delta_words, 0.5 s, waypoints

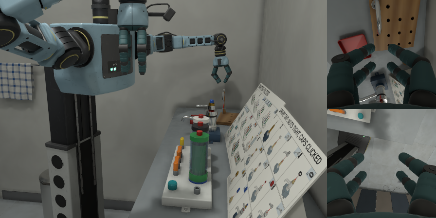R -66 64 648, 0 100 0, 5 0 -100, 56, tips 19 -36 131, 19 36 131, -19 36 131, -19 -36 131. L 327 230 1578, 13 99 1, 92 -12 -38, 20, tips 18 18 131, 19 -18 131, -19 -19 131, -19 18 131. Base. Camera 464, 0 24 97, 100 0 0

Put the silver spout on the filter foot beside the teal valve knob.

R right 0 tipaway 0 open 1t500500500i500501500m500500500r500499500 L right 26 down 14 away 55 tipaway 1 ccw 4 tipright 1 close 1t500501500i500500500m500499500r500501500 B500500500
